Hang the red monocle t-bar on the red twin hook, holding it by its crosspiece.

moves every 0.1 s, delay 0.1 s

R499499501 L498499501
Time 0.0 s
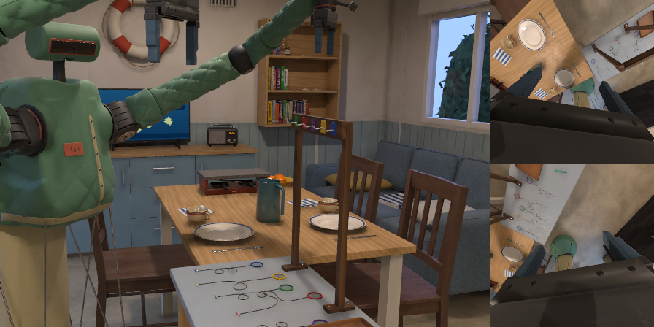C510 R466493482500600500454500411110e353493461 L563478643500600500454500411110e493478734

R500502502500499500500e506499502
R501508504500498500500e504494503
R503517507500497500500e500492503
R507528511500495500500e502494503 L499498500
R511538516500495500500e509503501
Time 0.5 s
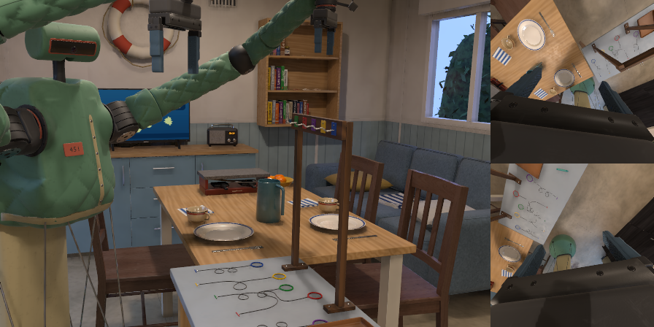C510 R467499484500600500458500409110e352491462 L563478643500600500454500411110e493478735

R515546519500495499500e515514498
R516547521500494499500e519517498
R516547522500494500496 L499499501
R517547524500494500500
R518545524500494499492
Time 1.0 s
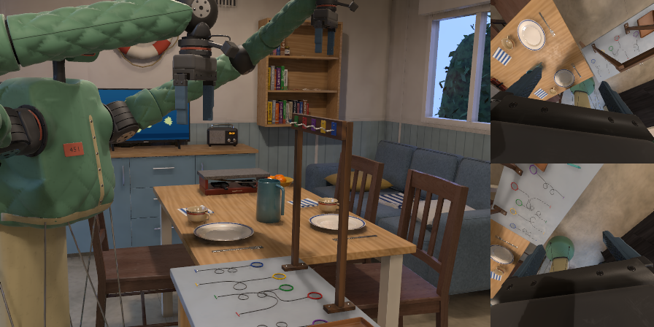C510 R476524494500600500467499405110e356496461 L563478643500600500454500411110e493478734

R518546526501493500500e528516503
R519546526501492500495e528515504
R519544526500493499500 L498499500
R519543526500493499494
R520543526500493500500
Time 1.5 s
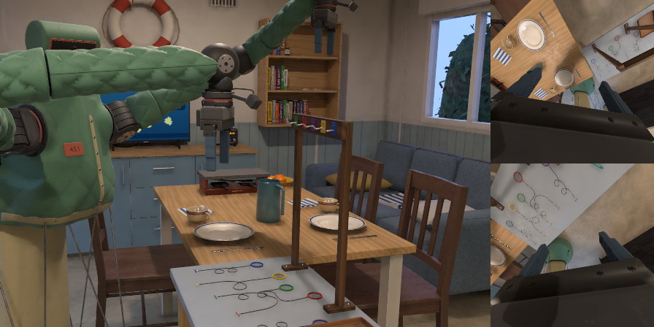C510 R487550508500600500480500402091e367504462 L563478644500600500454500411110e493478735

R520543527500492500495e536518510
R520543527500492499500e535518511
R520541527500493499494e535519512 L498498500
R521543528500493500500e538523514
R521542527500493500494e537523515
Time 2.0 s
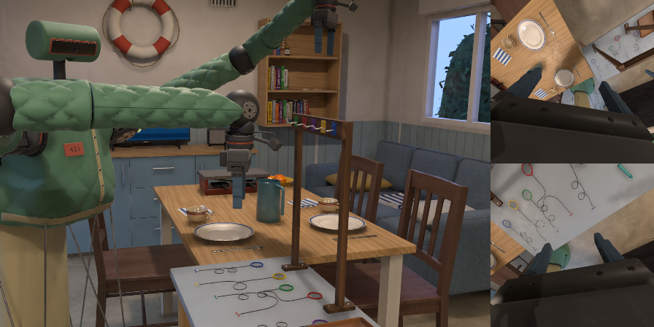C510 R499574523500600500494500400080e383512466 L563478644500600500454500411110e493478735

R521542526500493499500e536524516
R520542528501493499495e536522518
R521542528501493499500e537525520
R521540527500493499495e536526521
R521542528500493500500e536527523
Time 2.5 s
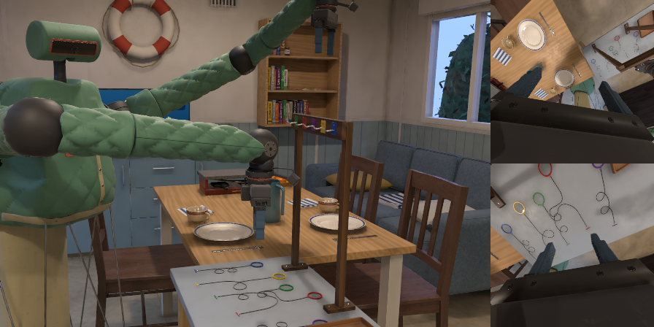C510 R511597538500600500507500400064e400522474 L563478644500600500454500411110e493478735

R521541528500494499496
R521542527500495499500
R521542527500495499497
R520541526500495499500
R518537524500496499500
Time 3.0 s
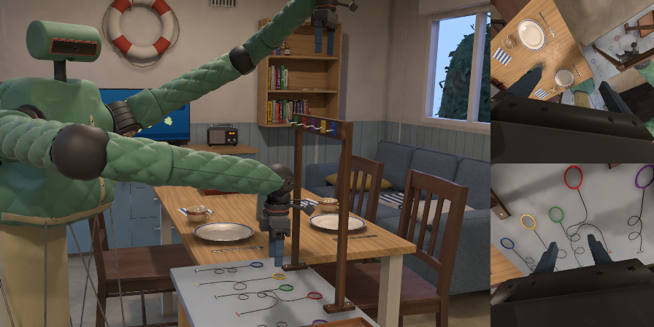C510 R523621553500600500518500402057e416535486 L563478644500600500454500411110e493478735

R514531519500497500500
R510522514
R506515509500499499500
R503508505
R501504503
